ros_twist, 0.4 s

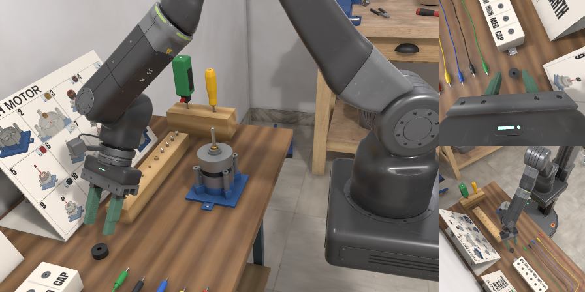R 589 193 73, 19 50 -84, 94 -35 0, 45. Camera 178 674 579, 27 -81 -52, -96 -27 -7

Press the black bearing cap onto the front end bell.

twist: {linear: {x: 0.020, y: 0.031, z: -0.051}, angular: {x: 0.00, y: 0.02, z: 0.09}}
gripper: {position: 0.048}
